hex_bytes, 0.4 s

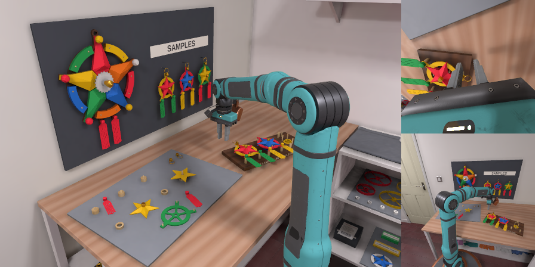R 95 610 1212, 0 100 0, -77 0 64, 26. Camera 708, 0 44 90, 100 1 0

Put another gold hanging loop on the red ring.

9B79BA8017FC80EB8BC37
